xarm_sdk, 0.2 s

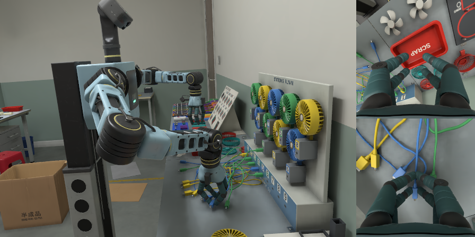R 393 -235 828, 8 17 -98, 92 -40 0, 0, tips 18 -4 130, 19 5 132, -19 9 130, -19 -12 130. L 377 320 964, 0 0 -100, 48 88 0, 26, tips 18 21 131, 19 -21 131, -19 -21 131, -19 21 131. Base. Camera 304 -1063 1288, -2 98 -22, 100 0 -7
right.set_servo_cartesian([392.5, -234.9, 828.3, 179.8, -11.0, 66.5])
right.set_gripper_position(0)
right.move_thumb(18.3, -4.0, 130.4)
right.move_index(18.6, 5.0, 132.1)
right.move_middle(-18.6, 9.1, 130.2)
right.move_ring(-18.6, -11.8, 130.1)
left.set_servo_cartesian([376.8, 319.7, 963.7, 179.8, 0.0, 151.2])
left.set_gripper_position(195)
left.move_thumb(18.5, 21.0, 131.4)
left.move_index(18.6, -20.9, 131.1)
left.move_middle(-18.6, -20.7, 131.2)
left.move_ring(-18.6, 20.9, 131.0)
base.move(0.0, 0.0, 0.0)

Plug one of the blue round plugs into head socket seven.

right.set_servo_cartesian([381.8, -251.1, 821.4, 179.9, -10.8, 66.6])
right.move_thumb(18.3, 9.5, 120.4)
right.move_index(18.6, -19.0, 112.1)
right.move_middle(-18.6, -14.9, 113.7)
right.move_ring(-18.6, 13.7, 114.1)
left.set_servo_cartesian([377.0, 319.7, 963.8, 179.8, 0.0, 151.2])
left.move_thumb(18.4, 20.8, 131.3)
left.move_index(18.6, -21.4, 131.4)
left.move_middle(-18.6, -20.6, 131.2)
base.move(0.1, 0.0, 0.0)
